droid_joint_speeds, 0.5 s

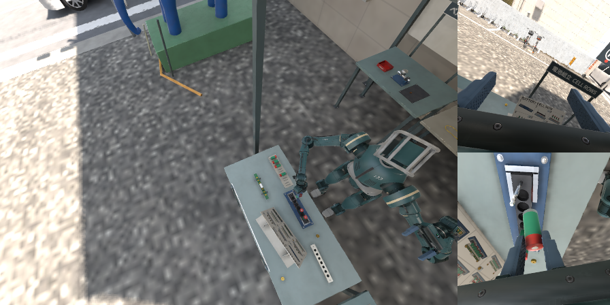R joints 68 36 -80 91 83 -66 -54, 504 -81 134, 8 40 -91, -96 -23 -18, 25. L joints 33 77 47 134 76 -93 -130, 316 400 646, 99 8 -7, 9 -96 28, 110. Torso joints 464. Base. Camera 1011 118 1743, -7 -45 -89, -92 37 -12

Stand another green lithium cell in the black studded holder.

[-0.19, -0.32, 0.16, -0.64, 0.33, 0.12, -0.08, 0.85, 0.00, 0.00, 0.00, 0.00, 0.00, 0.00, 0.00, 0.00, 0.000, 0.000, 0.000, 0.000]
